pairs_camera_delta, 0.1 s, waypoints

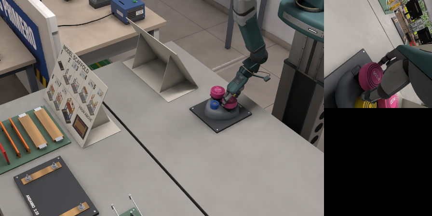R 307 -37 1817, -15 62 77, -75 44 -50, 52, tips 15 1 124, 15 92 125, 6 44 74. Base. Camera 1269, 0 -75 -66

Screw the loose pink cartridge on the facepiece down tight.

position x=+0 y=-1 z=+0 rotation rx=-0.3 ry=+0.5 rz=+0.0 grip=-8 thumb thumb_x=+0 thumb_y=+6 thumb_z=+0 index index_x=+0 index_y=-5 index_z=+0 middle middle_x=+0 middle_y=-1 middle_z=+0 | base forward=+0 left=+0 turn_left=+0.0
